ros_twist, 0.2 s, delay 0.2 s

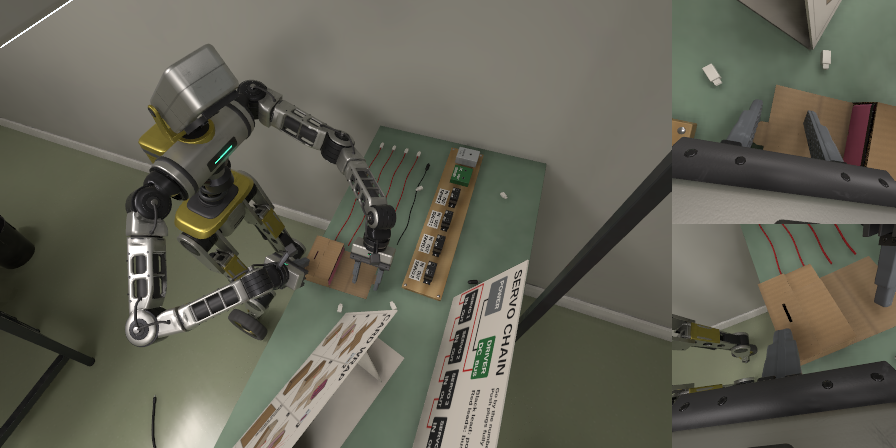R 395 -93 61, 6 74 -67, 100 -7 1, 0. L 570 -53 28, 3 -50 -87, -99 -14 5, 52. Base. Camera 788 -470 1015, -33 46 -83, 87 49 -7

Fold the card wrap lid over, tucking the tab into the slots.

right_twist: {linear: {x: 0.000, y: 0.000, z: 0.000}, angular: {x: 0.00, y: 0.00, z: 0.00}}
right_gripper: {position: 0.000}
left_twist: {linear: {x: -0.004, y: 0.034, z: -0.009}, angular: {x: -0.03, y: 0.08, z: 0.00}}
left_gripper: {position: 0.052}
cmd_vel: {linear: {x: 0.000, y: 0.000}, angular: {z: 0.00}}
